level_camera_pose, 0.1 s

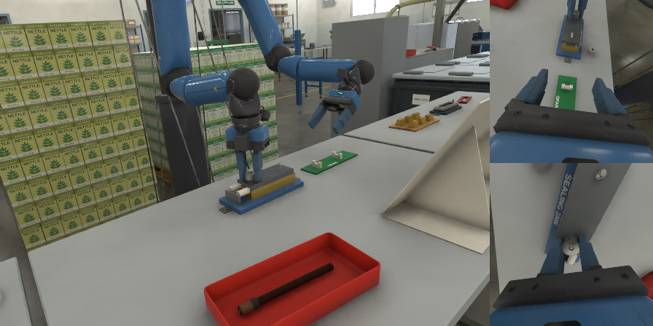R -12 321 767, 0 100 0, 93 0 -36, 29. L 215 262 957, -64 59 -50, -62 0 79, 80. Base. Camera 390, -3 35 94, 100 8 0
R497580442500600500593500464029 L554565489436559450438500579080 B500500500

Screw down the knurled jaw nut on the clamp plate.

R497580442500600500566500425020
